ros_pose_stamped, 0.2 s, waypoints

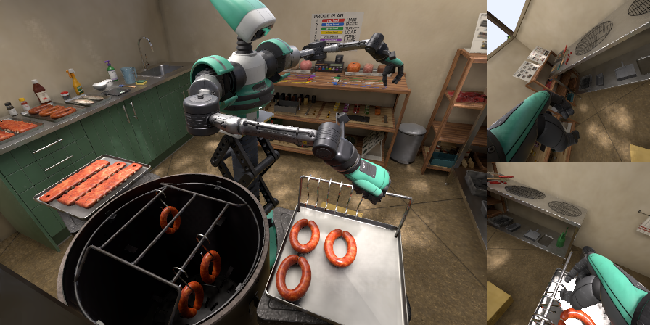R 619 -280 1127, -7 33 -94, 97 25 2, 5, tips 15 32 125, 16 61 126, 6 44 74, -10 40 66, -21 39 60. L 485 489 1193, 1 19 -98, -66 -74 -15, 31, tips 15 -24 125, 24 -70 125, 7 -70 126, -10 -40 66, -22 -39 60. Base. Camera 695 -839 1566, -55 62 -56, 78 63 -6
right_pose: {position: {x: 0.6191, y: -0.2798, z: 1.1265}, orientation: {x: -0.600, y: -0.781, z: -0.113, w: 0.130}}
right_gripper: {position: 0.0051}
right_thumb: {thumb_x: 0.0151, thumb_y: 0.0323, thumb_z: 0.1245}
right_index: {index_x: 0.0156, index_y: 0.0612, index_z: 0.1259}
right_middle: {middle_x: 0.0062, middle_y: 0.0436, middle_z: 0.0743}
right_ring: {ring_x: -0.0098, ring_y: 0.0400, ring_z: 0.0662}
right_little: {little_x: -0.0213, little_y: 0.0391, little_z: 0.0598}
left_pose: {position: {x: 0.4848, y: 0.4894, z: 1.1929}, orientation: {x: -0.931, y: 0.352, z: 0.029, w: 0.090}}
left_gripper: {position: 0.0309}
left_thumb: {thumb_x: 0.0153, thumb_y: -0.0239, thumb_z: 0.1245}
left_index: {index_x: 0.0238, index_y: -0.0701, index_z: 0.1254}
left_middle: {middle_x: 0.0066, middle_y: -0.0696, middle_z: 0.1256}
left_ring: {ring_x: -0.0096, ring_y: -0.0404, ring_z: 0.0660}
left_little: {little_x: -0.0215, little_y: -0.0393, little_z: 0.0596}
base: {forward: 0.0000, left: 0.0000, turn_left: 0.000}

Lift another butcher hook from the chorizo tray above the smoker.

right_pose: {position: {x: 0.6175, y: -0.2752, z: 1.1161}, orientation: {x: -0.598, y: -0.784, z: -0.110, w: 0.126}}
right_thumb: {thumb_x: 0.0146, thumb_y: 0.0322, thumb_z: 0.1248}
right_index: {index_x: 0.0155, index_y: 0.0611, index_z: 0.1259}
right_middle: {middle_x: 0.0061, middle_y: 0.0436, middle_z: 0.0745}
right_little: {little_x: -0.0211, little_y: 0.0391, little_z: 0.0599}
left_pose: {position: {x: 0.4847, y: 0.4894, z: 1.1930}, orientation: {x: -0.931, y: 0.352, z: 0.029, w: 0.090}}
left_gripper: {position: 0.0306}
left_thumb: {thumb_x: 0.0152, thumb_y: -0.0243, thumb_z: 0.1245}
left_middle: {middle_x: 0.0066, middle_y: -0.0695, middle_z: 0.1257}
left_ring: {ring_x: -0.0096, ring_y: -0.0404, ring_z: 0.0661}
left_little: {little_x: -0.0214, little_y: -0.0394, little_z: 0.0596}
base: {forward: 0.0001, left: 0.0000, turn_left: 0.000}
